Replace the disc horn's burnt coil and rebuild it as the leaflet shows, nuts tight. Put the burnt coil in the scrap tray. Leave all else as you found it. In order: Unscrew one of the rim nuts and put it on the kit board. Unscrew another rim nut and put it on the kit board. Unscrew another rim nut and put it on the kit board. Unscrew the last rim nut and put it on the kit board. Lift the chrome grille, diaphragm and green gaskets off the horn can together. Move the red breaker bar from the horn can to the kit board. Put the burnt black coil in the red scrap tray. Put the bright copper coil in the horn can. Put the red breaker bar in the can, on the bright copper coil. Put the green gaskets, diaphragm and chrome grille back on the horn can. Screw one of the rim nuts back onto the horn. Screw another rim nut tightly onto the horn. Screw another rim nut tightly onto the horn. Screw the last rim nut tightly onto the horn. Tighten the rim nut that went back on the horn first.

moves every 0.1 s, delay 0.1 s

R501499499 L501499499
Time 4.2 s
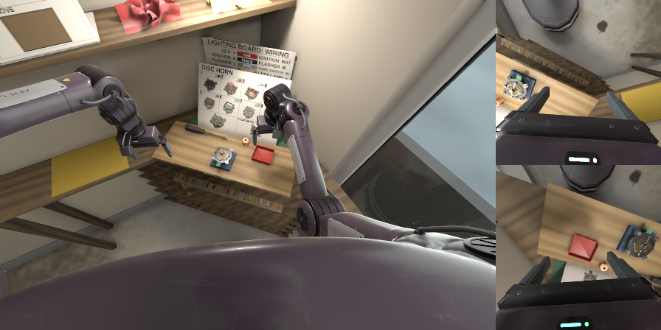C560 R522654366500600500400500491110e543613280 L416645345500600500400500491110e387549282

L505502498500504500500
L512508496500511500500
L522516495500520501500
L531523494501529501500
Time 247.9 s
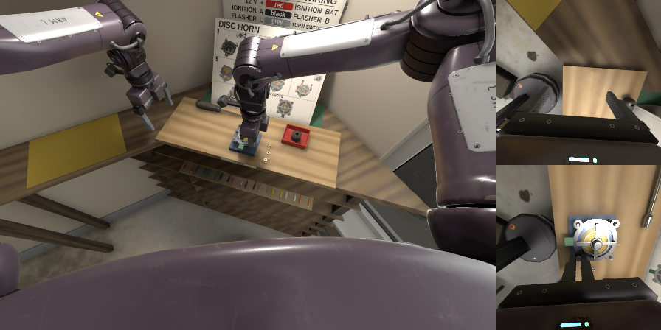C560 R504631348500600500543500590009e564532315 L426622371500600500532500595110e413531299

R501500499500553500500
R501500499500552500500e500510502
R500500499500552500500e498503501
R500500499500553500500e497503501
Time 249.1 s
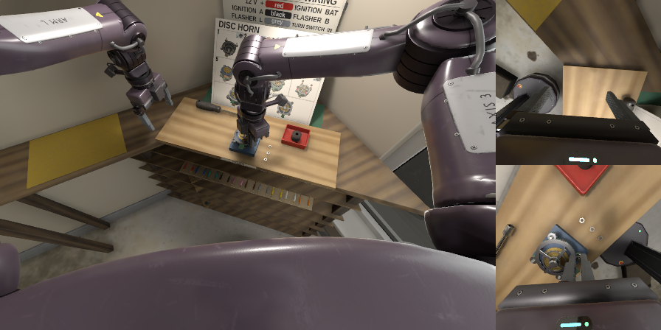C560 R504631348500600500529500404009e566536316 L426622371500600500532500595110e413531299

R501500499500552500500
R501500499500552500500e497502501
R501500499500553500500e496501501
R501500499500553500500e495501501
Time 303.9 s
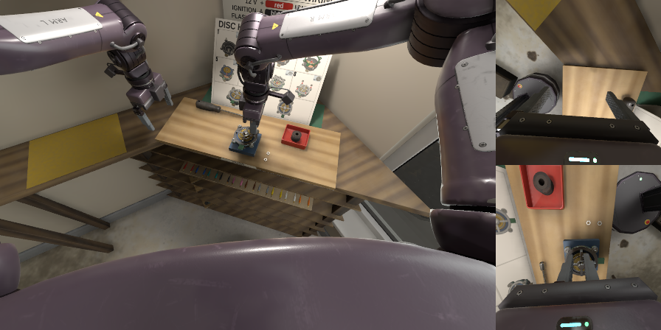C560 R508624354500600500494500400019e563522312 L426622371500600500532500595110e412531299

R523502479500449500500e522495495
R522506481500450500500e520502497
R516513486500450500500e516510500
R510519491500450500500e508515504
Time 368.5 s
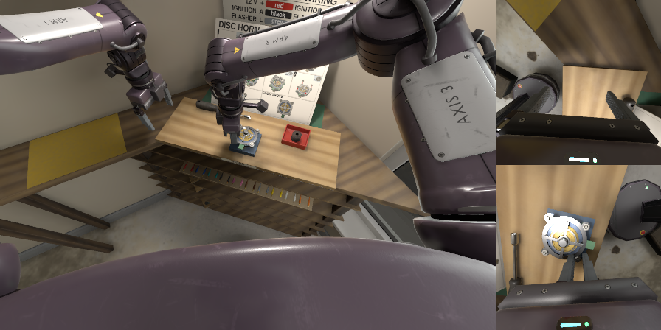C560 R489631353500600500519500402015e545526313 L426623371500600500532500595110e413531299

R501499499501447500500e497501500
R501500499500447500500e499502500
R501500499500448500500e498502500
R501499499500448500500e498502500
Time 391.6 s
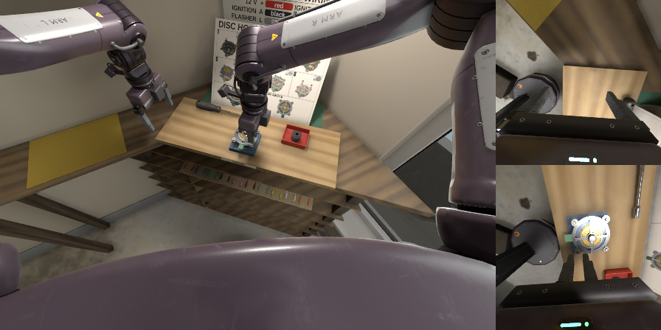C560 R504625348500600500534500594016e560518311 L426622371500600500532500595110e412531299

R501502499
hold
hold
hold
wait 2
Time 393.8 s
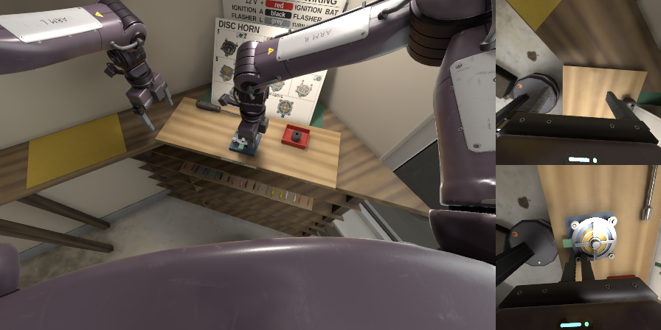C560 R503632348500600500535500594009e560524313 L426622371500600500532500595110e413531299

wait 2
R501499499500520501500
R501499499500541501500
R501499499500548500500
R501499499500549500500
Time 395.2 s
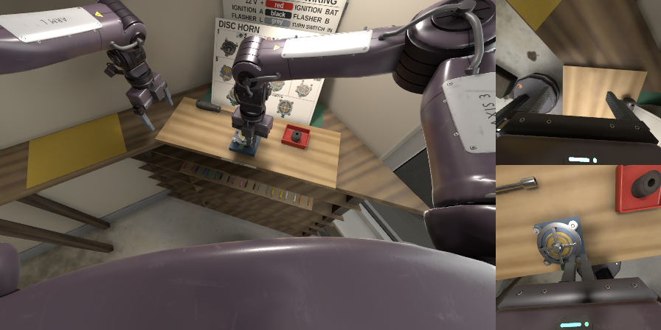C560 R504632348500600500587500450009e566537316 L426622371500600500532500595110e412530299

R500499499500518500500
hold
hold
R500499499500518500500
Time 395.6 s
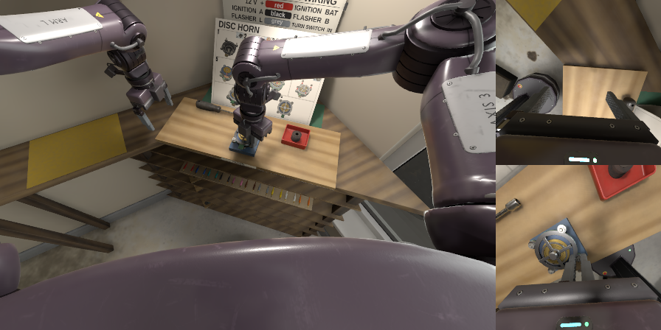C560 R503632348500600500574500433009e565536316 L426622371500600500532500595110e412531299

R500499499500532500500e498499500
R501499499500524501500
hold
hold
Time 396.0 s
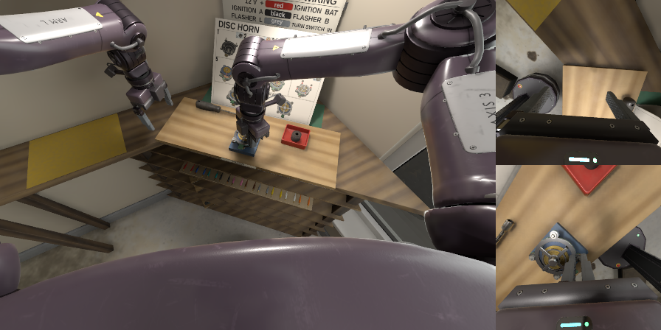C560 R504632348500600500550500414009e566536316 L426622371500600500532500595110e412531299

hold
R500499499500518500500
R500499499500532500500
R500499499500524500500
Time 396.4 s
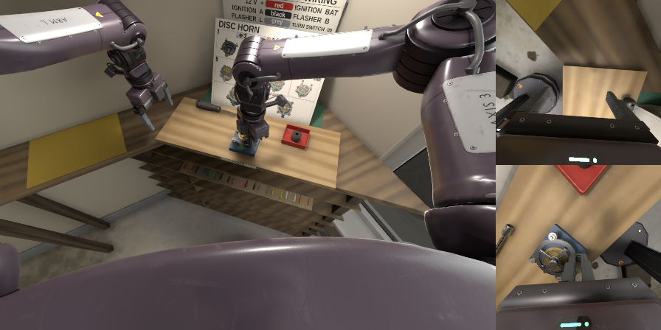C560 R503632348500600500534500406010e566538316 L426622371500600500532500595110e412531299

R501499499
hold
hold
R501499499501500500510
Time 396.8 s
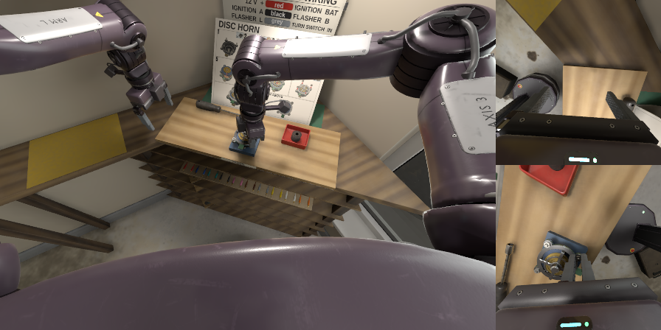C560 R503632348500600500521500402010e566539316 L426622371500600500532500595110e413531299

R501499499501500500506
hold
hold
hold
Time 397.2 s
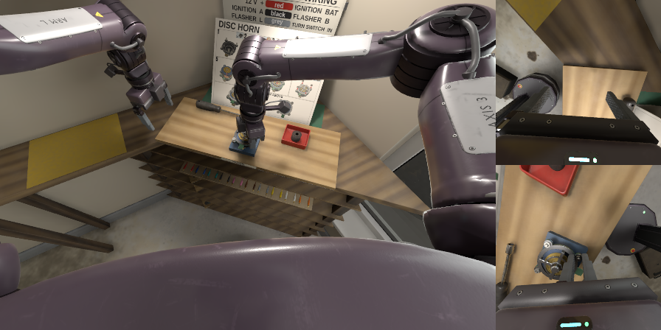C560 R503632348500600500521500402016e566538316 L426622371500600500532500595110e413531299

hold
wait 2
R501492499e495489499
R501483499e496480497
R503473497e500476495
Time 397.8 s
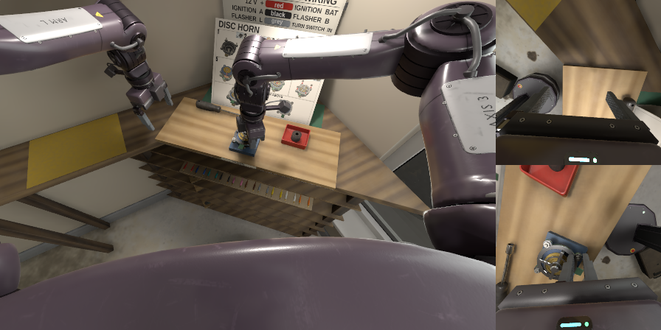C560 R504630348500600500521500402016e566534315 L426623371500600500532500595110e412531299

R509469493500500500540e506473492
R521473486500500500540e519477490
R532482480499500500540e532486488
R541489476499500500540
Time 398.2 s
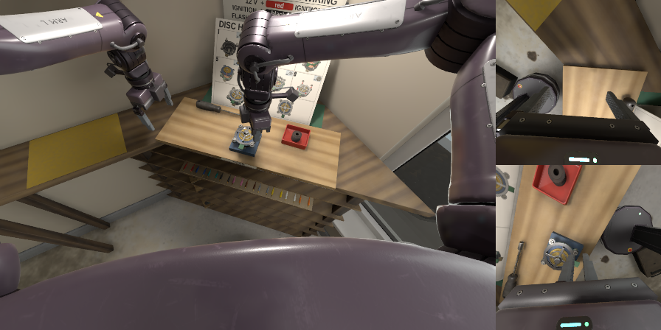C560 R510618344500600501521501402018e576524311 L426623371500600500532500595110e413531299

R545493473500500500540
R545494473500500500540
R543494474e538494476
R536495477e529491477
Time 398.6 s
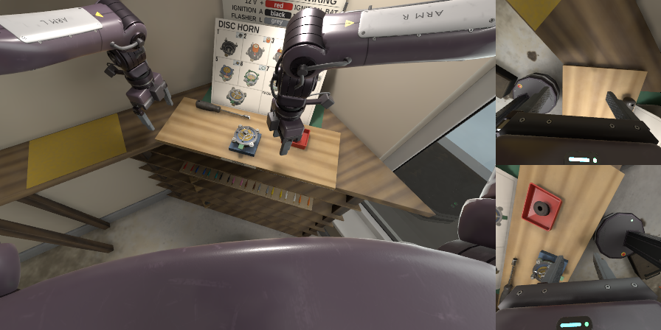C560 R526615334500600501521501402057e590523304 L426622371500600500532500595110e412531299

R528495481e523494480
R519497487
R512498492
R506499496
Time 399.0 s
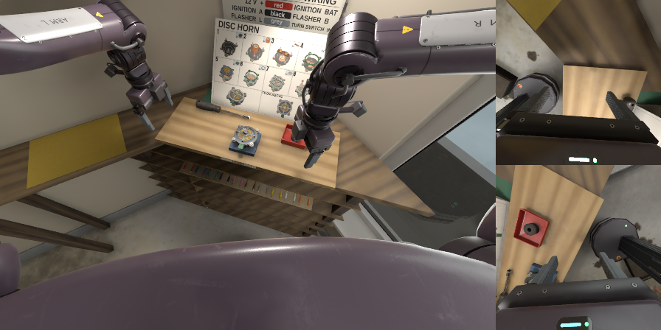C560 R539613326500600500521500402080e603521294 L426622371500600500532500595110e412531299

R502499498
hold
hold
hold
hold
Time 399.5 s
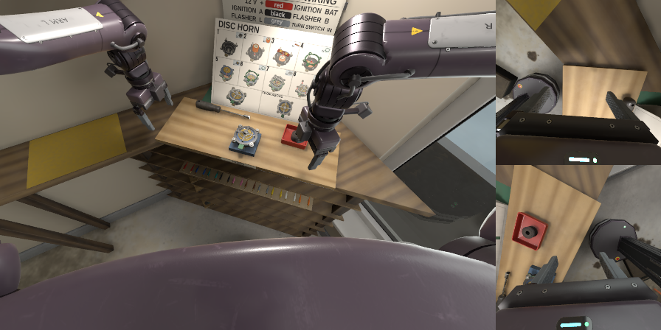C560 R540613325500600500521500402080e604521293 L426622371500600500532500595110e412531299

R499499499
hold
hold
hold
hold
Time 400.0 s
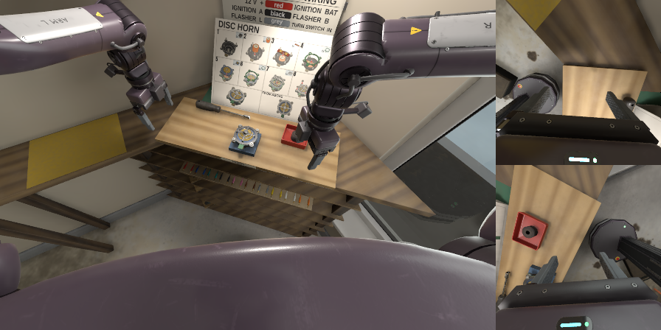C560 R540613325500600500521500402080e603521293 L426622371500600500532500595110e412531299

hold
hold
hold
hold
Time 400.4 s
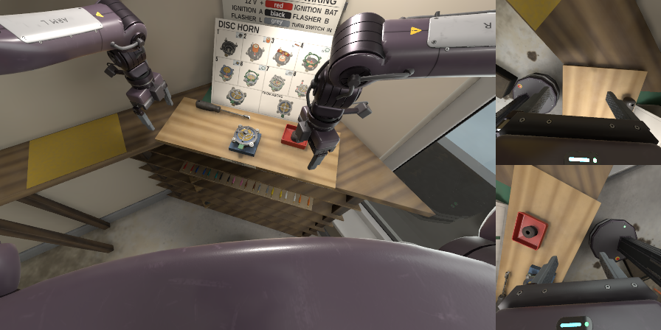C560 R540613325500600500521500402080e603521293 L426622371500600500532500595110e412531299

hold
hold
hold
hold
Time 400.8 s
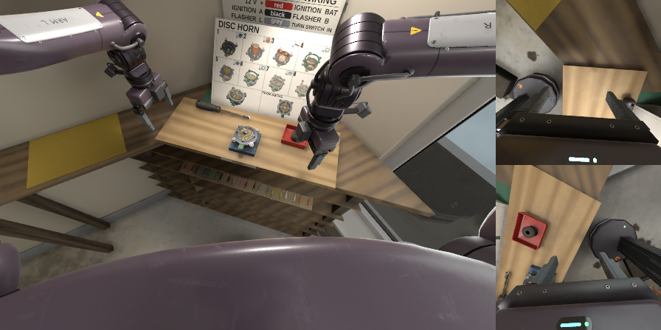C560 R540613325500600500521500402080e603521293 L426622371500600500532500595110e412531299

done
